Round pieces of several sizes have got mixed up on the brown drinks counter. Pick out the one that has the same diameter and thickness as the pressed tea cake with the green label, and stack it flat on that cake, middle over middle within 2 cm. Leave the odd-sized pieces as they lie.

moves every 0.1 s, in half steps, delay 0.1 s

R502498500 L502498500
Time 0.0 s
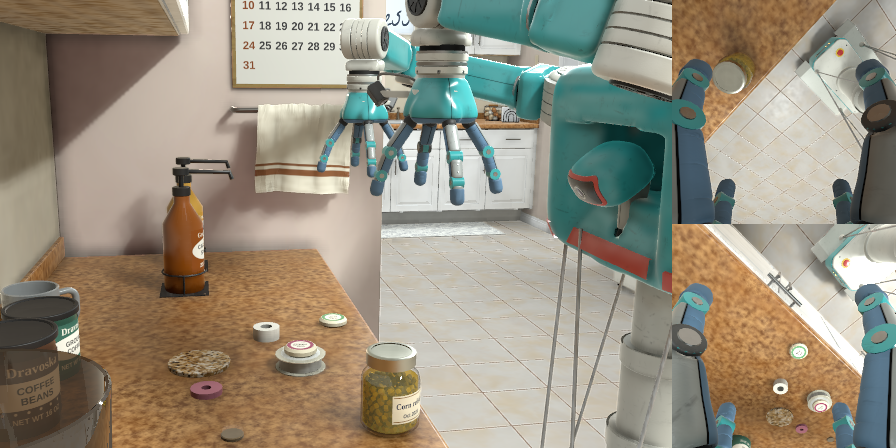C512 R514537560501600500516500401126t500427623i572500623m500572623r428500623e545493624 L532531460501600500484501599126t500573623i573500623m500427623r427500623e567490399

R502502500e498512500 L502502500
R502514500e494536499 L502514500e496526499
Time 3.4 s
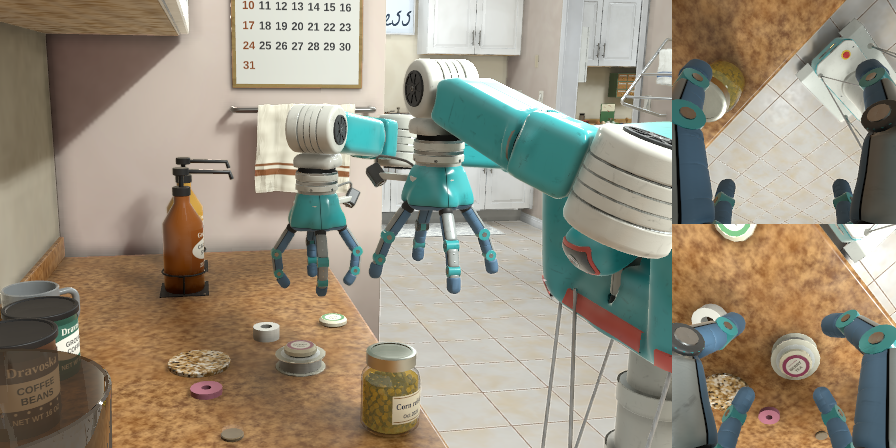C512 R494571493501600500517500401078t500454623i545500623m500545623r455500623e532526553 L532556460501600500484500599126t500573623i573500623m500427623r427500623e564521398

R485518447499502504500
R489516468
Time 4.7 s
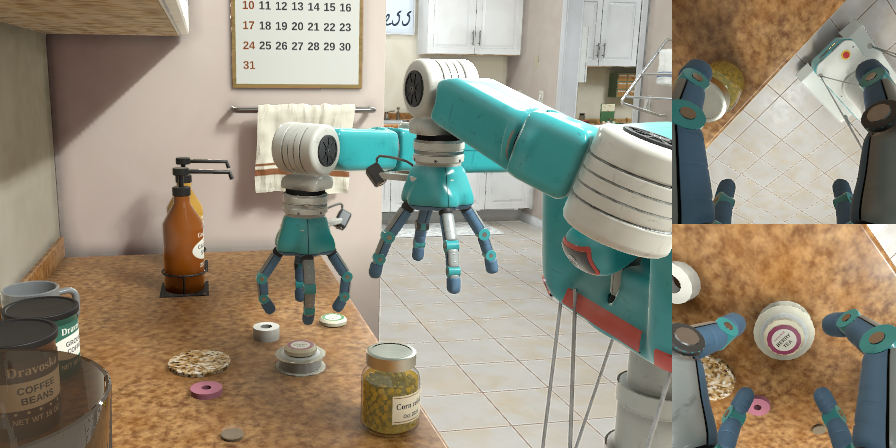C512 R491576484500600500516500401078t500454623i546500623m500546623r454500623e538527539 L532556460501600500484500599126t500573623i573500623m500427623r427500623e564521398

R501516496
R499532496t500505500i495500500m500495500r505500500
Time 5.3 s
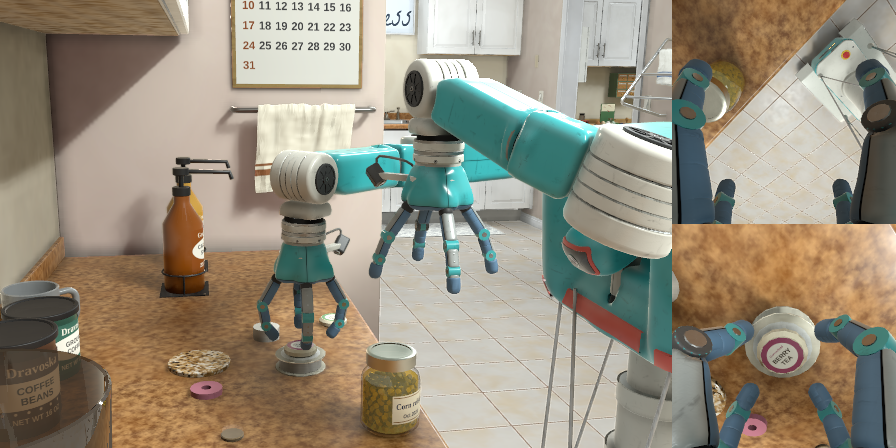C512 R491586483500600500516500401061t500463623i537500623m500537623r463500623e539533537 L532556460501600500484500599126t500573623i573500623m500427623r427500623e564521398

R500514500t500504499i495500499m500495499r505500499
R500506500t500502501i499500501m500499501r501500501
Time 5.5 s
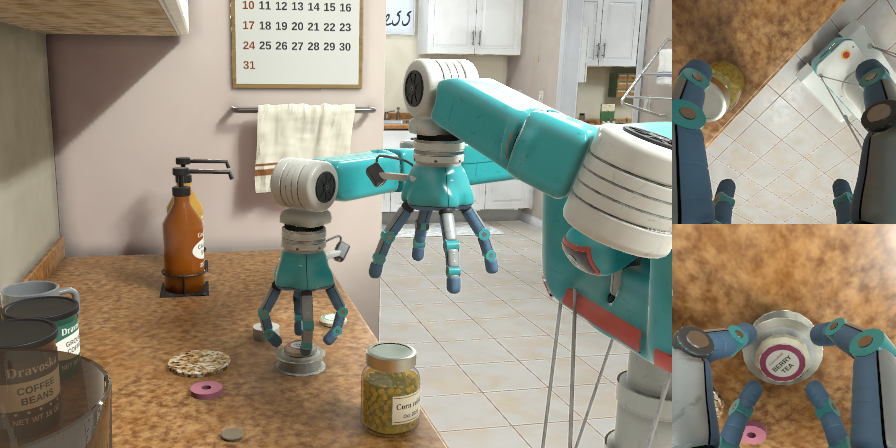C512 R491588483500600500516500401057t500464623i535500623m500535623r465500623e539534537 L532556460501600500484500599126t500573623i573500623m500427623r427500623e564521398

R502500500t500502500i496500500m500496500r504500500
Rt500499500i500500501m500500501r500500501
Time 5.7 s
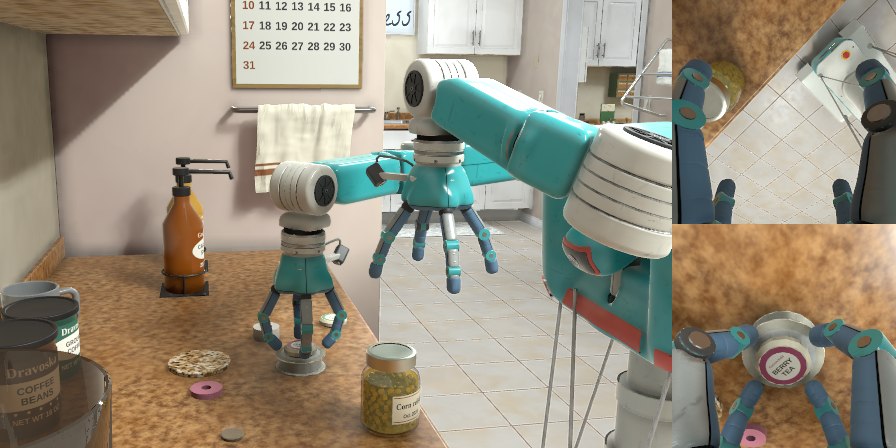C512 R491589483500600500516500401053t500466623i533500623m500533623r467500623e539534537 L532556460501600500484500599126t500573623i573500623m500427623r427500623e564521398

Rt500504499i494500499m500494499r506500499
Rt500503500i497500500m500497500r503500500
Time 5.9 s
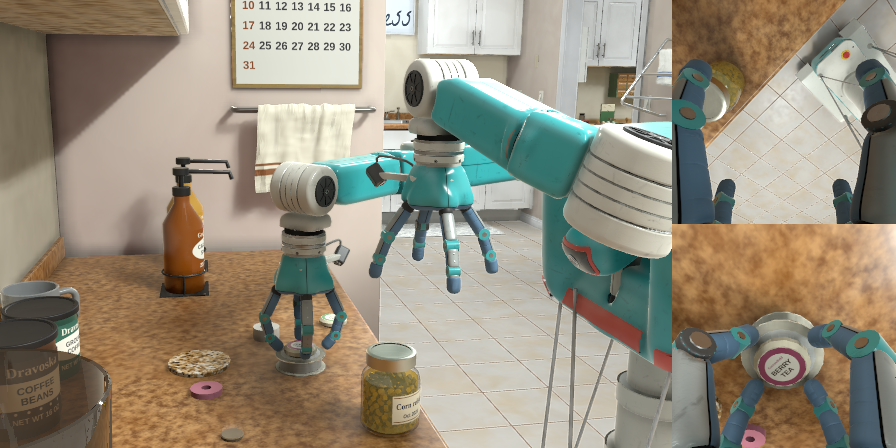C512 R491589483500600500516500401050t500467622i531500623m500531623r469500623e539534537 L532556460501600500484500599126t500573623i573500623m500427623r427500623e564521398

Rt500504501i495500500m500495500r505500500
Rt500503501i496500501m500496501r504500501
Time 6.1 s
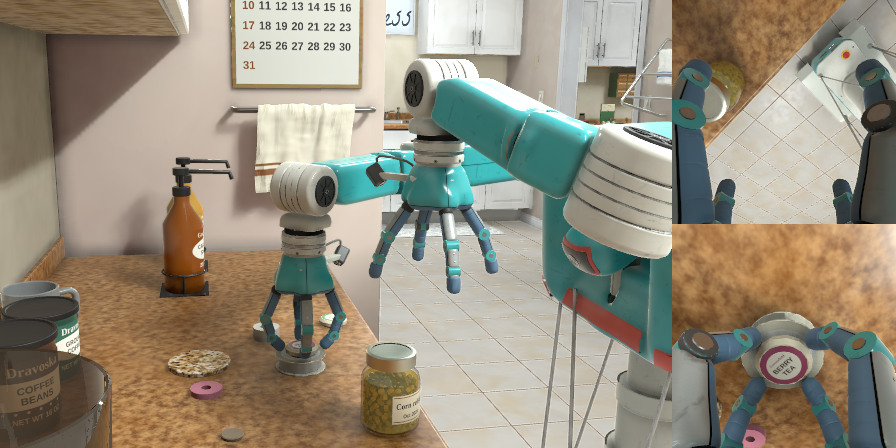C512 R491589483500600500516500401046t500469623i529500623m500529623r471500623e539534537 L532556460501600500484500599126t500573623i573500623m500427623r427500623e564521398

Rt500504500i496500500m500496500r504500500
Rt500505500i499500500m500498500r500500499
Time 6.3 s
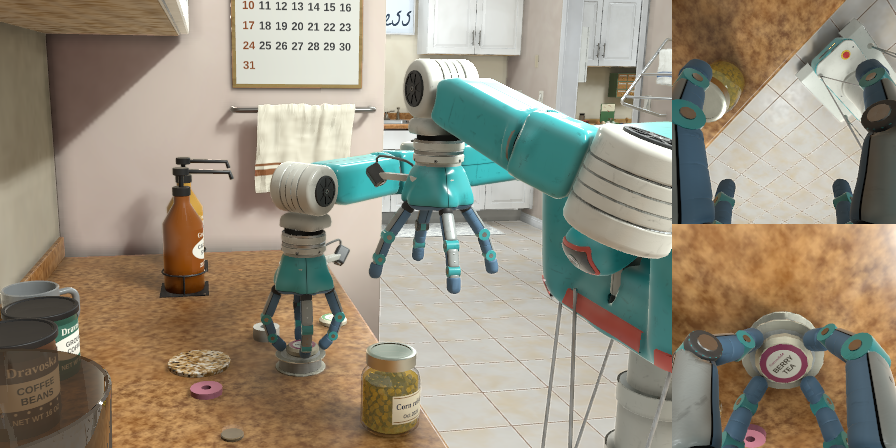C512 R491589483500600500516500401043t500471623i528500624m500528624r472500624e539534537 L532556460501600500484500599126t500573623i573500623m500427623r427500623e564521398

Rt500503500m500500499
Rt500503499i493500498m500493498r507500498
Rt500506498i488500496m500487496r513500497
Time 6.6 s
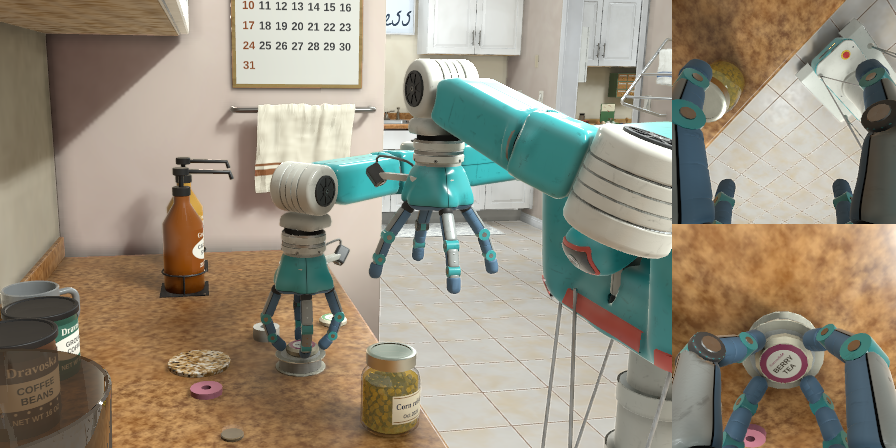C512 R491589483500600500516500401043t500472624i528500623m500528623r472500623e539534537 L532556460501600500484500599126t500573623i573500623m500427623r427500623e564521398

Rt500509496i484500494m500484494r515500495
Rm500485495
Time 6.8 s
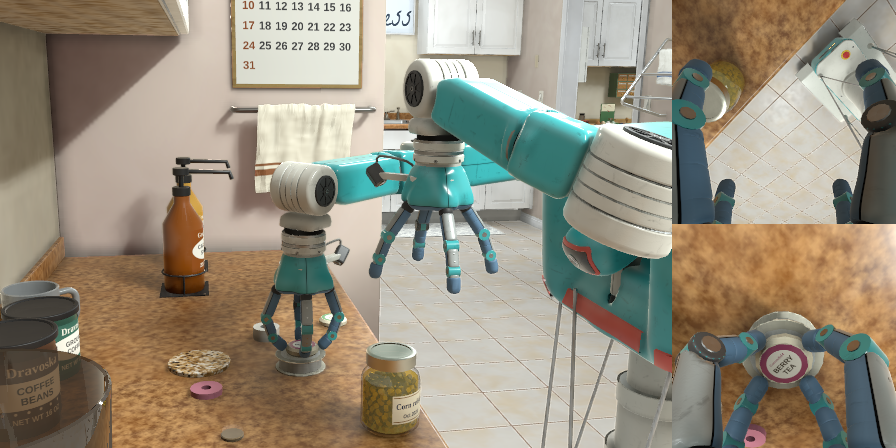C512 R491589483500600500516500401041t500473623i527500623m500527623r473500623e539534537 L532556460501600500484500599126t500573623i573500623m500427623r427500623e564521398

Ri486500495
hold
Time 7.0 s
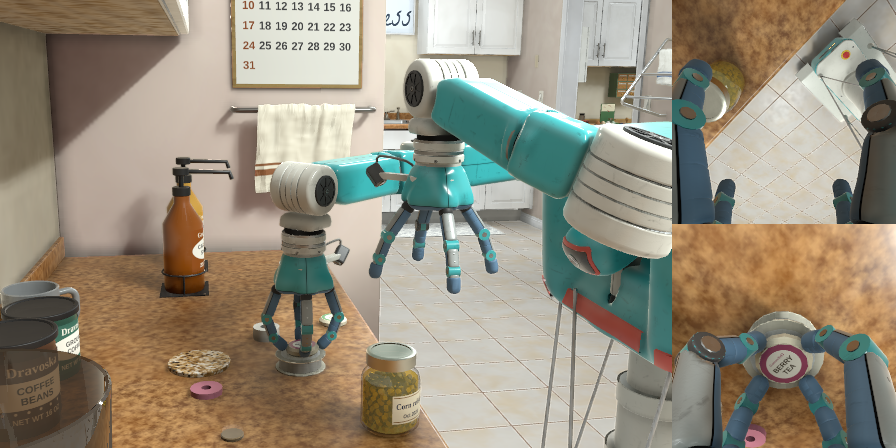C512 R491589483500600500516500401040t500473623i527500623m500527623r473500623e539534537 L532556460501600500484500599126t500573623i573500623m500427623r427500623e564521398

hold
R502488500
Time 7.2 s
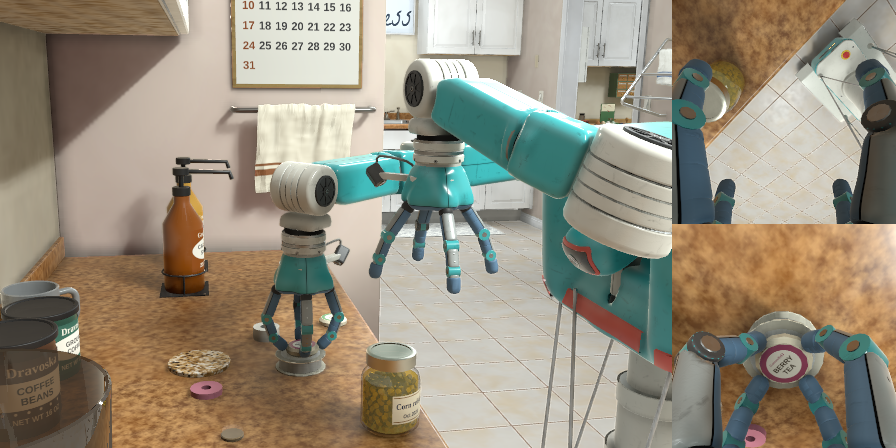C512 R491589483500600500516500401040t500473623i527500623m500527623r473500623e539534537 L532556460501600500484500599126t500573623i573500623m500427623r427500623e564521398

R502480500
R502466502
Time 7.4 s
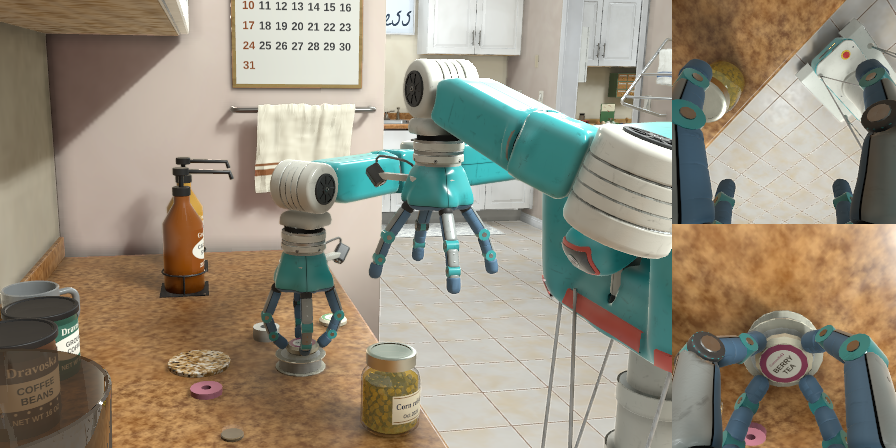C512 R491587483500600500516500401040t500473623i527500623m500527623r473500623e539533537 L532556460501600500484500599126t500573623i573500623m500427623r427500623e564521398

R503452507
R508442524498498500500e471468550
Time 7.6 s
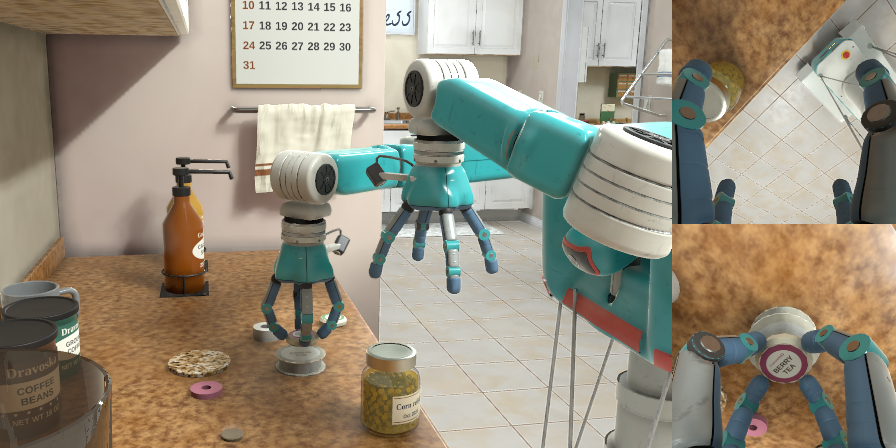C512 R491581484500600500516500401040t500473623i527500623m500527623r473500623e538531538 L532556460501600500484500599126t500573623i573500623m500427623r427500623e564521398

R513440545e457468584 Le498504500
R518458572500500498500
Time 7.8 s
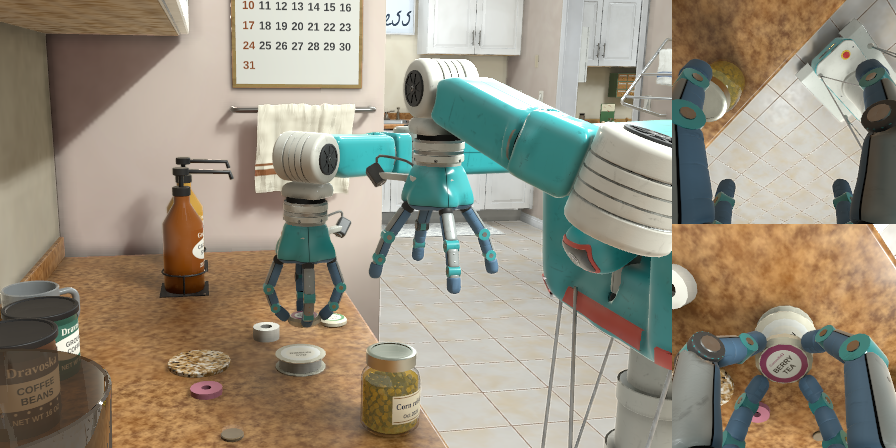C512 R492575488500600499517499401040t500473623i527500623m500527623r473500623e534527548 L532556460501600500484500599126t500573623i573500623m500427623r427500623e564521398

R524480585
R525490593
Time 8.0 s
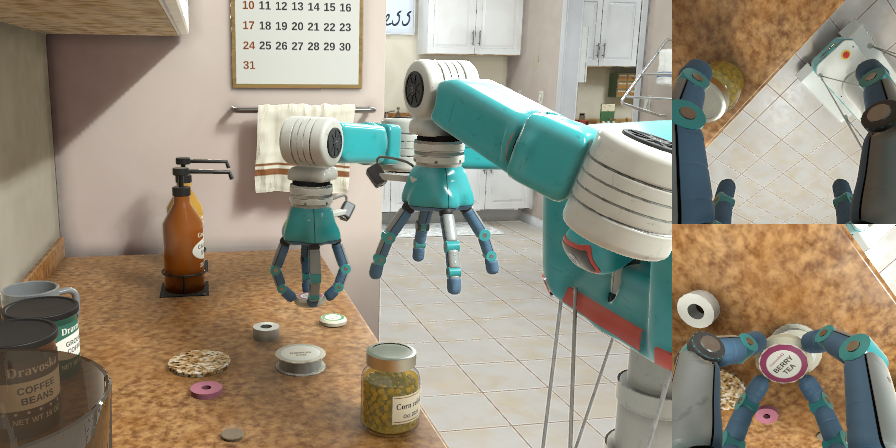C512 R495573500500600500516500401040t500473623i527500623m500527623r473500623e529527561 L532556460501600500484500599126t500573623i573500623m500427623r427500623e564522398

R526498596
R526506596e492508608
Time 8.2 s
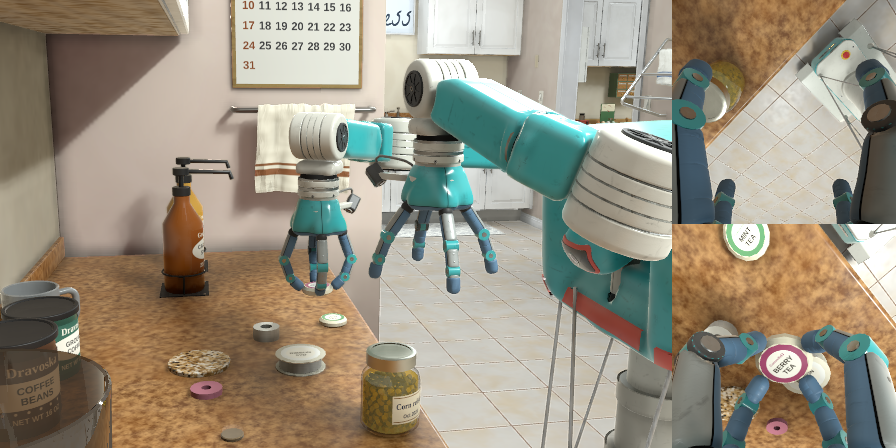C512 R497573509500600499516500401040t500473623i527500623m500527623r473500623e527528574 L532556460501600500484500599126t500573623i573500623m500427623r427500623e564522398

R525512591e499506599
R521516577
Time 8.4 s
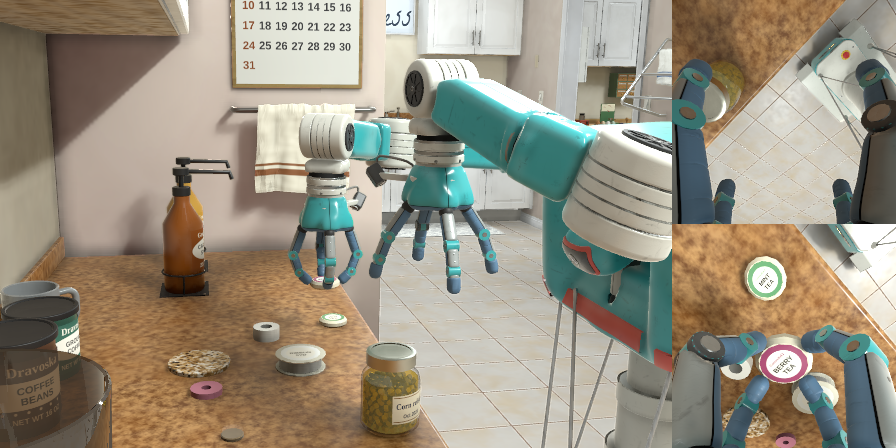C512 R500576521500600500516500401040t500473623i527500623m500527623r473500623e527529585 L532556460501600500484500599126t500573623i573500623m500427623r427500623e563522399

R517518558
R512520535
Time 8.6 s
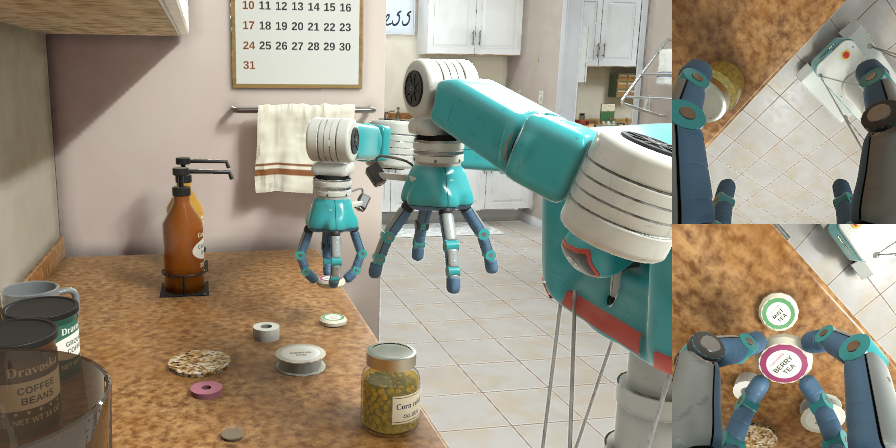C512 R501578527500600500516500401040t500473623i527500623m500527623r473500623e528530592 L532556460501600500484500599126t500573623i573500623m500427623r427500623e563522399

R507518517
R503510507i486501495m501486495r514501495
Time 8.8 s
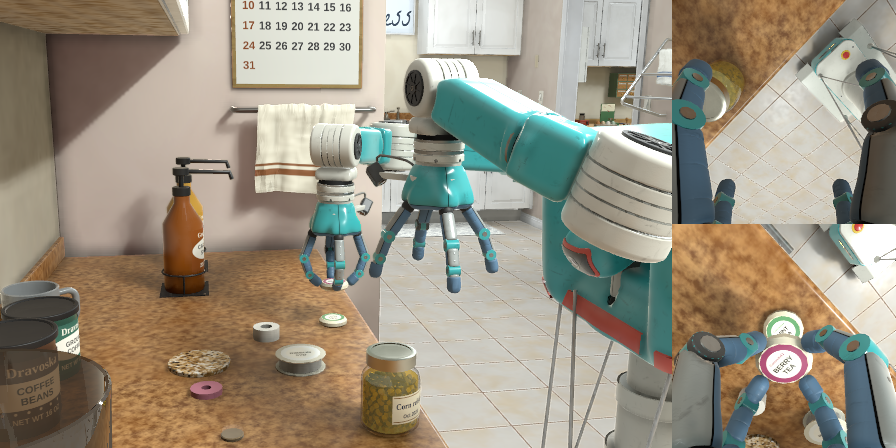C512 R502580528500600500516500401040t500473623i527500623m500527623r473500623e529532595 L532556460501600500484500599126t500573623i573500623m500427623r427500623e563522399

Ri486501495m501486495r514501495
Ri486501495m501486495r514501495
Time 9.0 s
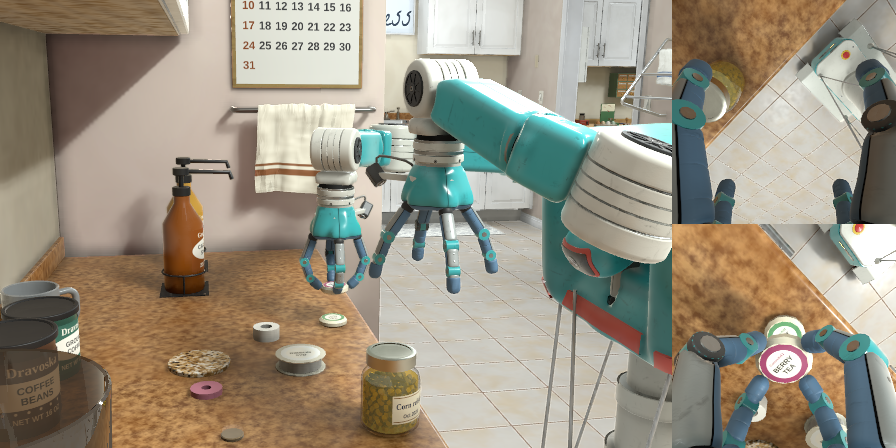C512 R502580528500600500516500401040t500473623i527500623m500527623r473500623e529532595 L532556460501600500484500599126t500573623i573500623m500427623r427500623e563522399

Ri486501495m502486495r514501495
Ri486501495m502486495r514501495
R500504498i486501495m502486495r514501495
R501514496i486501495m502486495r514501495
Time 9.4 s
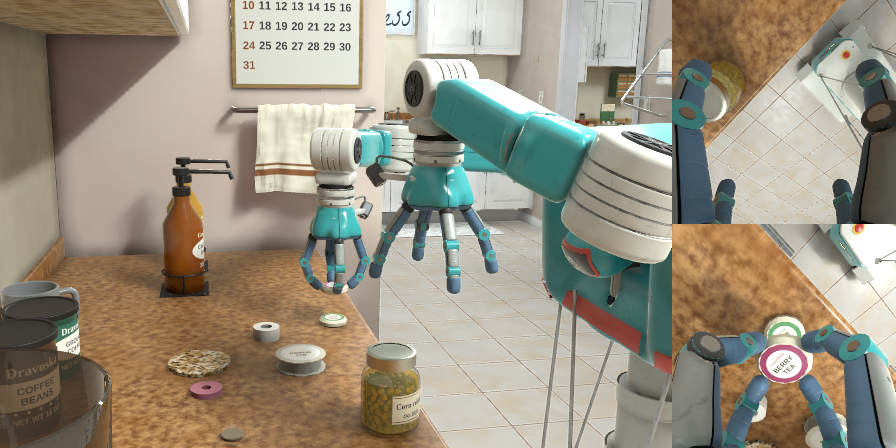C512 R501581528500600500516500401040t500473623i527500623m500527623r473500623e529532595 L532556460501600500484500599126t500573623i573500623m500427623r427500623e563522399

R501526496i486501495m502486495r514501495
R500536498i486501495m502486495r514501495
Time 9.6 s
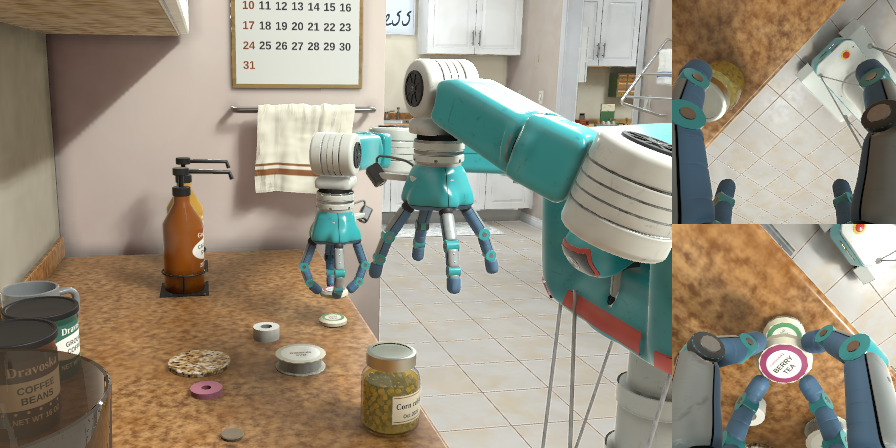C512 R501585527500600500516500401040t500473623i527500623m500527623r473500623e528534594 L532556460501600500484500599126t500573623i573500623m500427623r427500623e563522399

R500532498i486501495m502486495r514501495
R500522498i486501495m502486495r514501495
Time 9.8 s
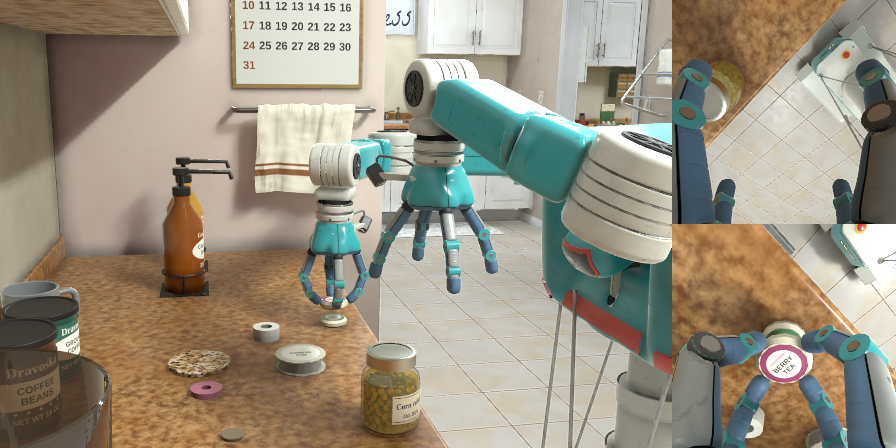C512 R501588527500600500516500401040t500473623i527500623m500527623r473500623e528536594 L532556460501600500484500599126t500573623i573500623m500427623r427500623e563522399

R502514500i486501495m502486495r514501495
R502510502i486501495m502486495r514501495
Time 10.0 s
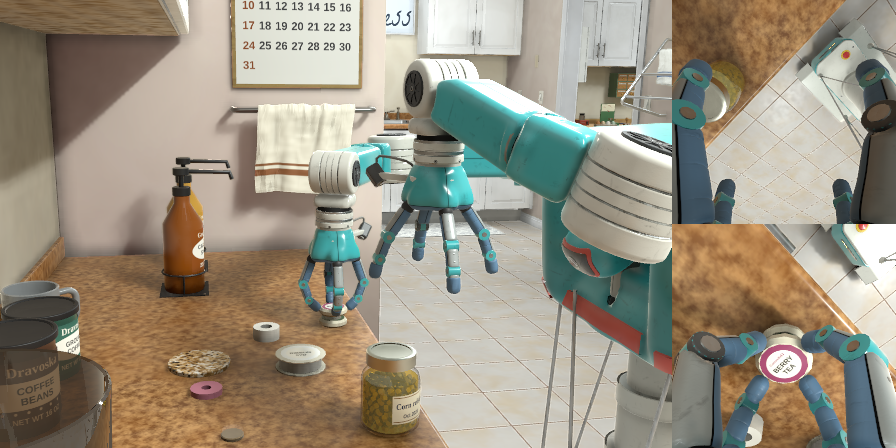C512 R501590527500600500516500401040t500473623i527500623m500527623r473500623e528537594 L532556460501600500484500599126t500573623i573500623m500427623r427500623e563522399

R502504500i486501495m502486495r514501495
R502500500i486501495m502486495r514501495
